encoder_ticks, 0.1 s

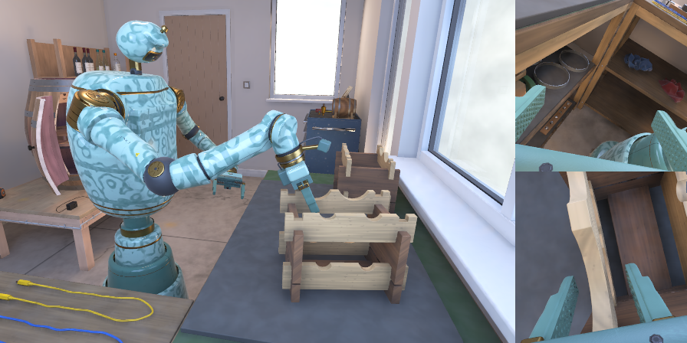R joints 66 25 -32 72 77 -111 -134, 665 -267 172, 42 8 -90, 18 -98 0, 50. L joints -10 57 -23 107 140 -52 104, 315 202 -10, 21 -91 -36, -93 -30 20, 110. Torso joints 356. Base. Camera 662 -1015 487, -17 94 -30, 98 18 1
2795,2334,1685,2865,2925,783,519,50,1936,2696,1790,3263,3644,1459,3235,110,356,0,0,2048

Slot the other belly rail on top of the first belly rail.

2805,2334,1686,2866,2934,772,524,50,1936,2696,1790,3263,3644,1459,3235,110,356,0,0,2048
